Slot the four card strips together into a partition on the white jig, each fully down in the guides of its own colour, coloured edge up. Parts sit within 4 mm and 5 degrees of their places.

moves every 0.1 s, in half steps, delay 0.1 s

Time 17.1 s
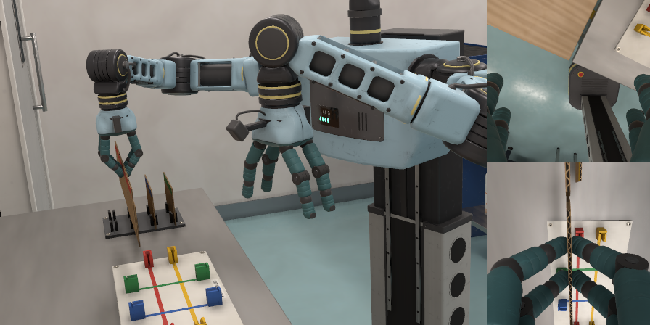C516 R428595594501600504597498525000t519494630i519507630m481508631r481495631e454557662 L509577481501600500438500578112t519566631i519434631m481434631r481566631e578555473

R574508335501500498500e471490351
R573518339
R566540351
R557572373
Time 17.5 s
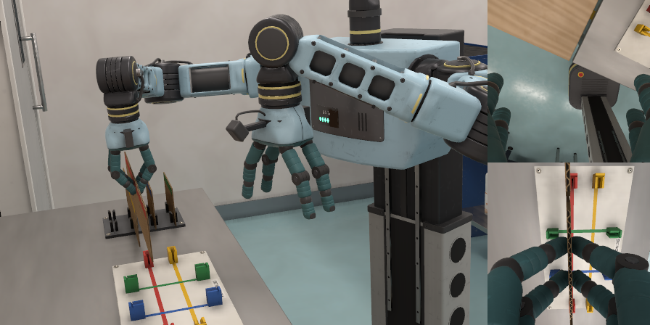C516 R439596566502600506597497525000t519494630i519507630m481508631r481495631e448557638 L509577481501600500438500578112t519566631i519434631m481434631r481566631e579554473

R541590408t500517491
R525592451498500499500
R512572483
R504544499
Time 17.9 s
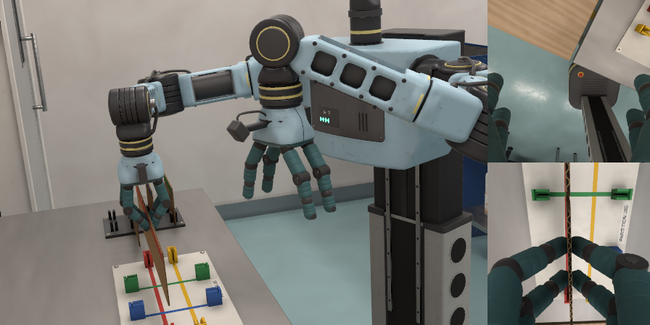C516 R447609548502600507597496525000t519494630i519507630m481508631r481495631e449562621 L510577480500600500438500578112t519566631i519434631m481434631r481566631e579554473

hold
hold
hold
hold
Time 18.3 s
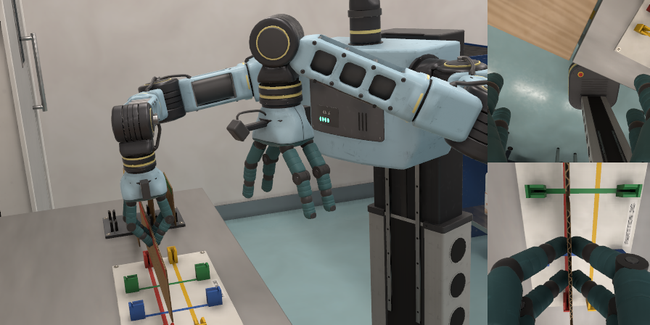C516 R447615548502600506597496525000t519494630i519507630m481508631r481495631e450564621 L510577481500600500438500578112t519566631i519434631m481434631r481566631e579554473

hold
hold
R499498504
hold
R499498504
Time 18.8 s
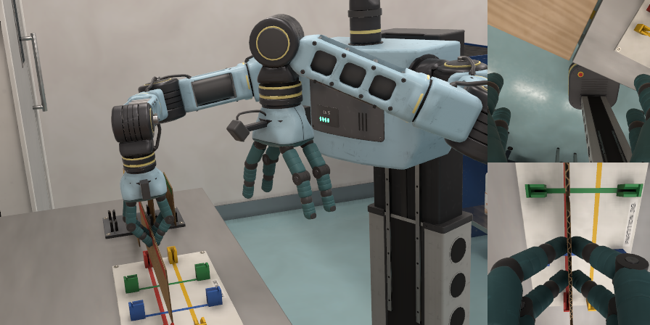C516 R447615548502600506597496525000t519494630i519507630m481508631r481495631e450564622 L510577481500600500438500578112t519566631i519434631m481434631r481566631e579554473

hold
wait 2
R501506504497502501500
R503514505497504503500
R503526505
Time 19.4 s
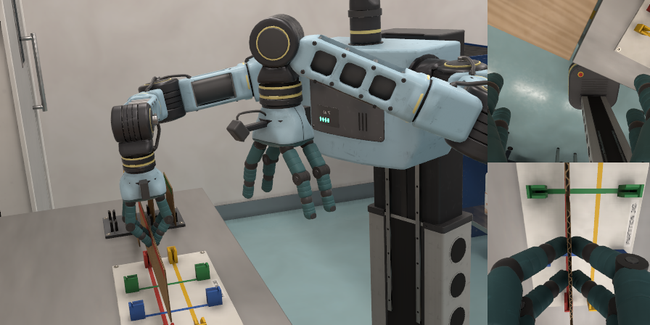C516 R447615548502600505597497525000t519494630i519507630m481508631r481495631e449564622 L510577480500600500438500578112t519566631i519434631m481434631r481566631e579554473

R503532503
R503530499
R501522496498500499500
R503518499494500498500
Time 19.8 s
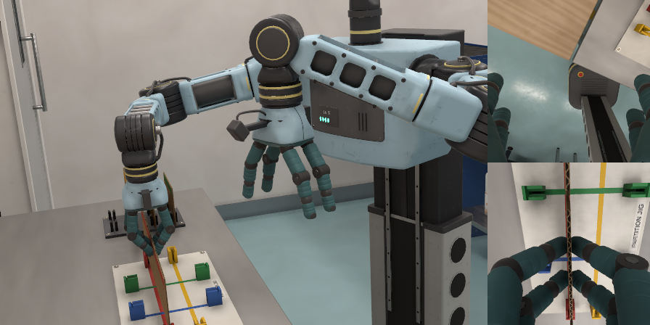C516 R447620548501600505597498524000t519494630i519507630m481508631r481495631e450566623 L510577481500600500438500578112t519566631i519434631m481434631r481566631e579554473

R501516503492500497500
R501520509492500497500
R499522510
R499526508496500499500
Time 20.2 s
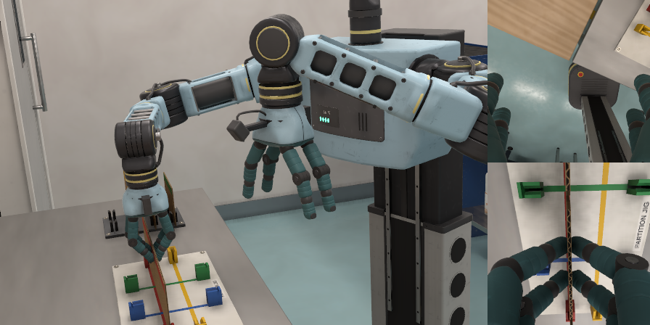C516 R447623548502600501597498524000t519494630i519507630m481507631r481495631e450568624 L510577481500600500438500578112t519566631i519434631m481434631r481566631e579554473

R501526504
R501518503m500469478
hold
hold
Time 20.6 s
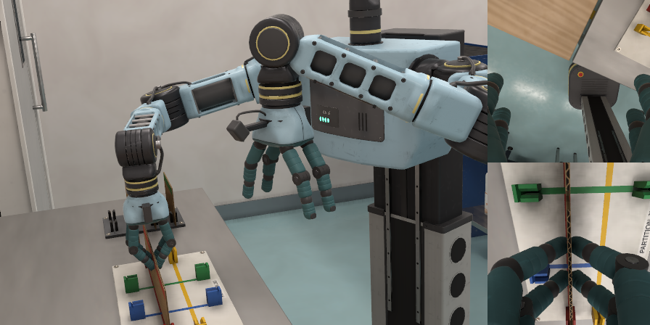C516 R446627549503600500597497524000t519494630i519507630m481507631r481495631e450569626 L510577480500600500438500578112t519566631i519434631m481434631r481566631e579554473

hold
Rt500513493i500477486m500475485r500525484
R502498501t500504498i500492496m500491496r500509496
R502496501t500499500i500501500m500501500r500499500
R501492503t500497500i500503500m500503500r500497500
R501470503t500495500i500505500m500505500r500495500
R500444506t500484501i500515500m500515500r500482499
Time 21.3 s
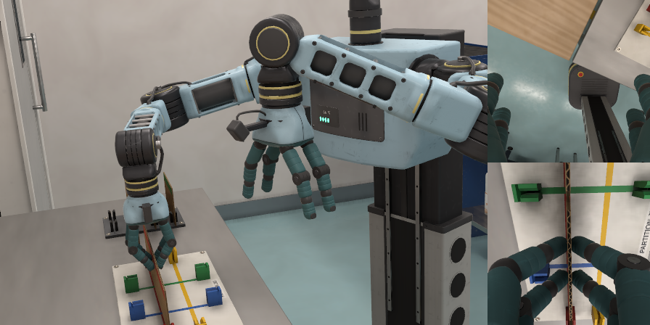C516 R447627549503600500597497524001t519492630i519509631m481510631r481492632e450569626 L510577481500600500438500578112t519566631i519434631m481434631r481566631e579554473

R497414522t500486501m500513500r500484499
R493400546i500510500m500509500r500489500
R485416590t500497500r500496500
R479448628502500501500i500501500
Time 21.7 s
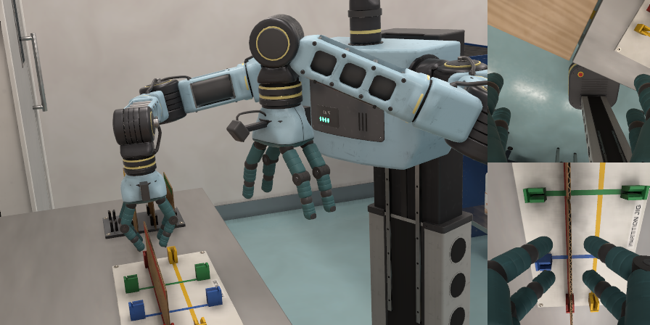C516 R446615552502600499597498524029t519477631i519522631m481522631r481478631e449565629 L510577480500600500438500578112t519566631i519434631m481434631r481566631e579554473

R474478656502500501500
R472494668
R471500670
R471500670502498501500
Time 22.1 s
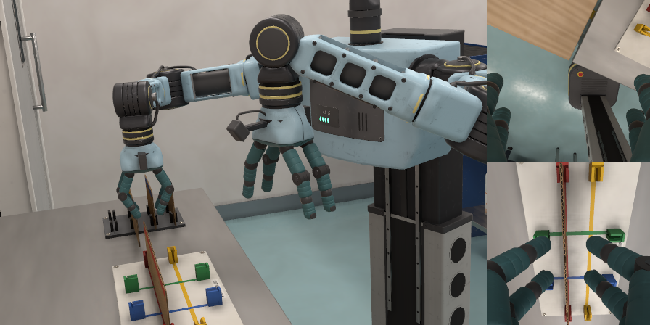C516 R442609575501600499597499524030t519477631i519523631m481523631r481477631e451562651 L510577481500600501438500578112t519566631i519434631m481434631r481566631e579554473

R471502670
R472500668
R471502670
R471500670502500501500
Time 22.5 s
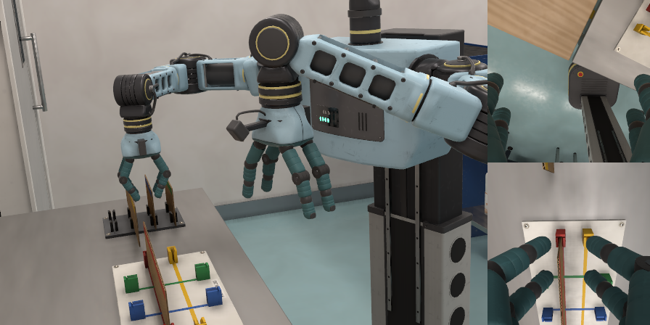C516 R437609603501600499597499525030t519477631i519523631m481523631r481477631e463557676 L510577481501600501438500578112t519566631i519434631m481434631r481566631e579554473

R471500670e602466587
R474500668e601474571
R474502666504500501500
R473506664
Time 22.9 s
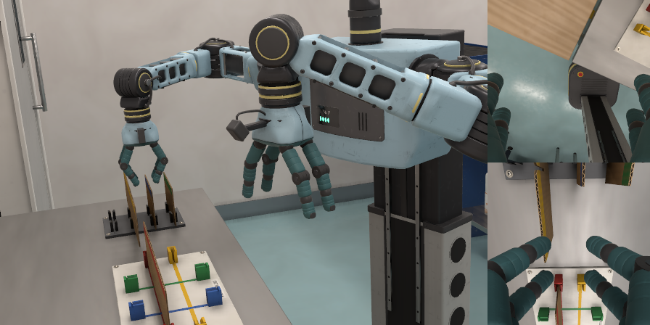C516 R433609631501600499597500525030t519477631i519523631m481523631r481477631e481551691 L510577481501600500438500578112t519566631i519434631m481434631r481566631e579554473

R472514659
R475524650501500503500
R480530622e539498515
R487532589e521500507
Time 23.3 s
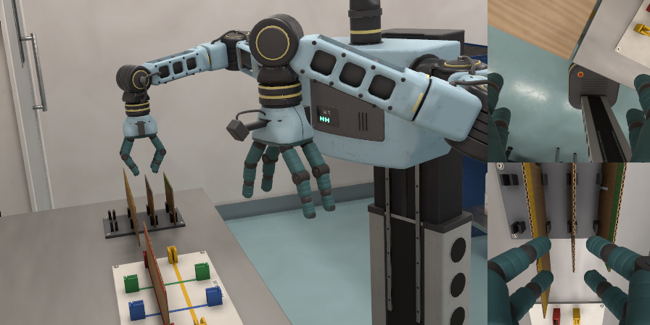C516 R428611658501600499597499525030t519477631i519523631m481523631r481477631e494548697 L510577481500600500438500578112t519566631i519434631m481434631r481566631e578554473

R494522551e508502503
R498512525504500501500
hold
hold
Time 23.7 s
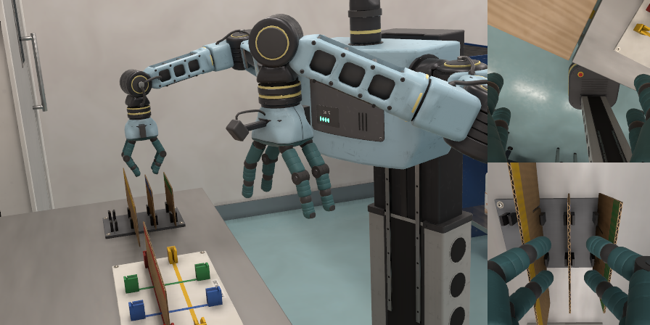C516 R427616670500600499597500525030t519477631i519523631m481523631r481477631e497548698 L509577481501600500438500578112t519566631i519434631m481434631r481566631e578554473

hold
hold
hold
R503498497
R504498495
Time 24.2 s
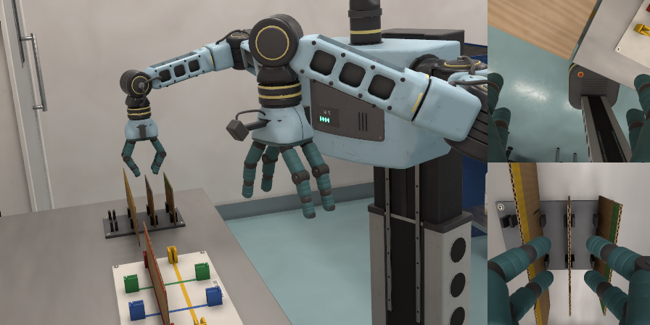C516 R427616670500600500597500525030t519477631i519523631m481523631r481477631e497548698 L509577481501600500438500578112t519566631i519434631m481434631r481566631e578554473

hold
hold
hold
R504514499t500505500i500495500m500495500r500506500
R504528499
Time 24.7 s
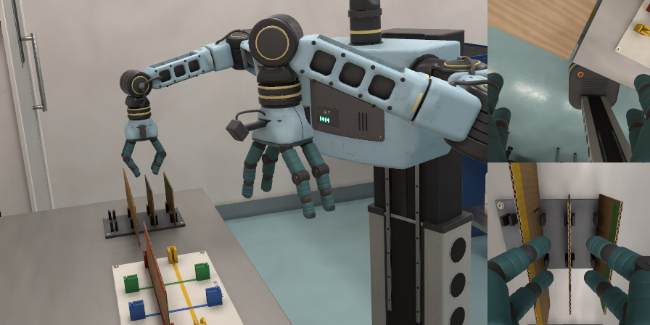C516 R427616669500600500597500525030t519477631i519523631m481523631r481477631e497548698 L509577481501600500438500578112t519566631i519434631m481434631r481566631e578554473

R504544499t500505500i500495500m500495500
R502548501498500499500t500505500i500495500m500495500r500506500
R504544501t500505500i500495500m500495500r500506500
R504532501t500505500i500495500m500495500r500506500
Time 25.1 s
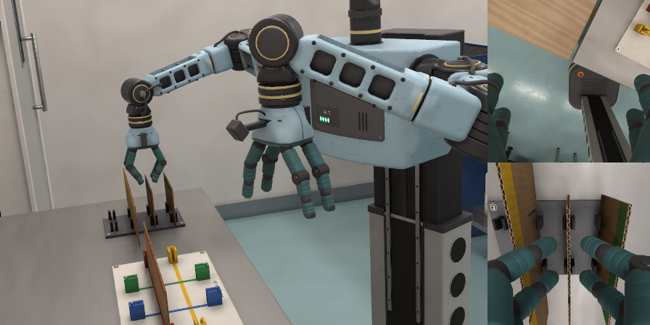C516 R427622669500600500597500525019t519483631i519518631m481518631r481483631e495548698 L509577481501600500438500578112t519566631i519434631m481434631r481566631e578554473

R504518499t500505500i500495500m500495500r500506500
R503508499t500505500i500495500m500495500r500506500
Rt500505500i500495500m500495500r500506500
Rt500505500i500495500m500495500r500506500
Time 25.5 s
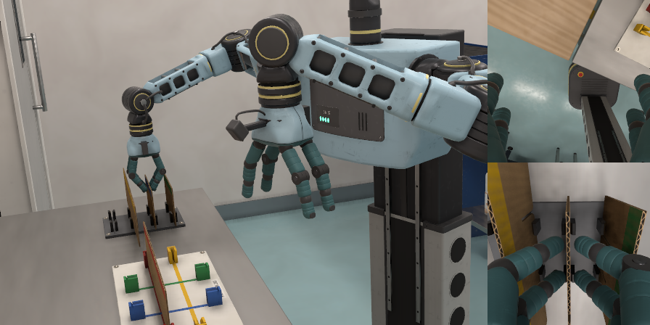C516 R427627669500600499597500525007t519489631i519512631m481512631r481490631e494548698 L509577481501600500438500578112t519566631i519434631m481434631r481566631e578554473

Rt500505500i500495500m500495500
Rt500501500i500499500m500498499r500502499
Rt500508496i500487494m500486493r500514493
Rt500515491i500476485m500475485r500525484
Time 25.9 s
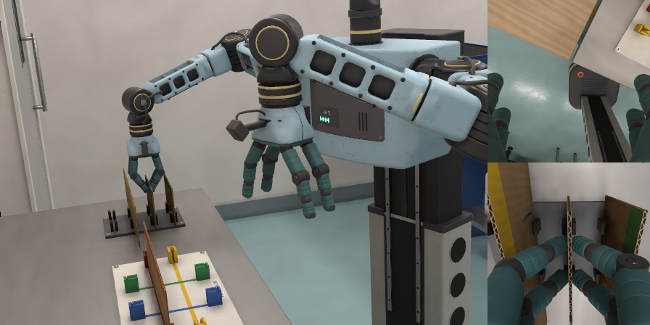C516 R427627669500600499597500525000t519493632i519509632m481509632r481493632e494548698 L509577481501600500438500578112t519566631i519434631m481434631r481566631e578554473

Rt500520487i500469478m500468478r500532477
Rt500519488i500470480m500469479r500531478
hold
Rr500530479
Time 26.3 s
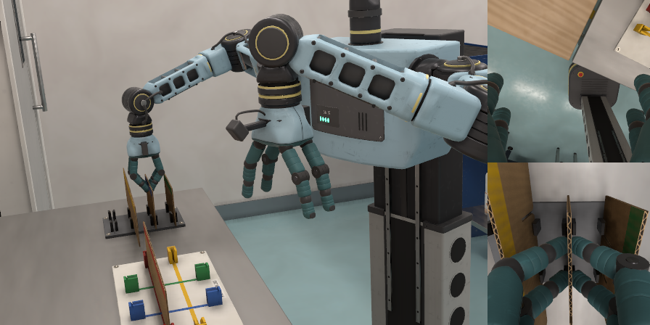C516 R427627669500600499597500525000t519494630i519507630m481508631r481495631e494548698 L509577481501600500438500578112t519566631i519434631m481434631r481566631e578554473

R504488499
R504468499
R503436499e513498504
R502400501e517500506
R504372495500498500500e515500505
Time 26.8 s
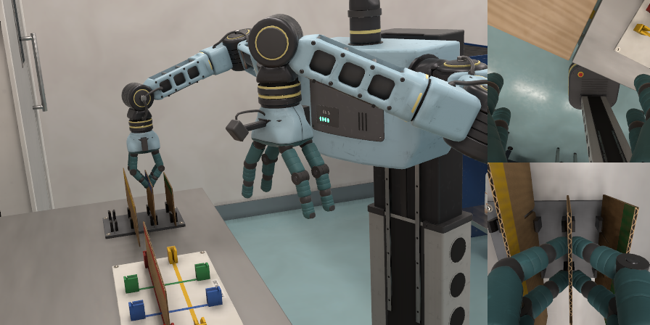C516 R427622669500600499597500525000t519495630i519507630m481508631r481495631e495547698 L509577481501600500438500578112t519566631i519434631m481434631r481566631e578554473

R507352485500496500500e506498502
R512370451500488500500
R521412404501476498500
R529456362501462498500
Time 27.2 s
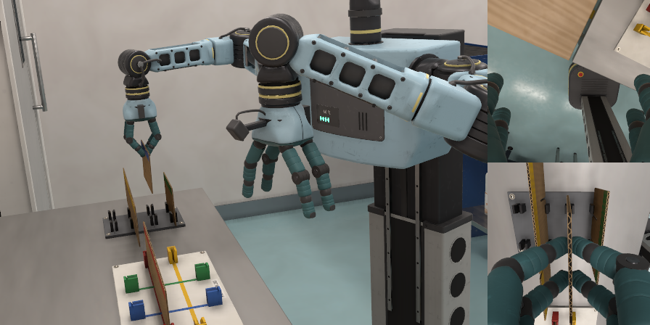C516 R427600666499600499596501527000t519495630i519507630m481508631r481495631e498547699 L510577481501600500438500578112t519566631i519434631m481434631r481566631e578554473

R533484338501452498500
R535494330501446498500
R538498327501442498500
R538498327499440497500
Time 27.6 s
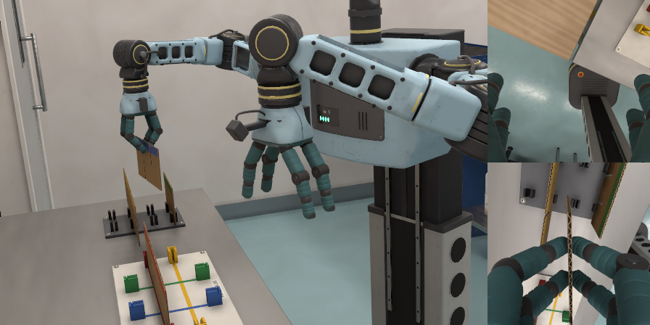C516 R431595642500600501587499550000t519495630i519507630m481508631r481495631e486548694 L509577481501600500438500578112t519566631i519434631m481434631r481566631e578554473

R538500327499436497500
R538500327498434499500
R538500327498432499500
R538498327498432499500e403532354
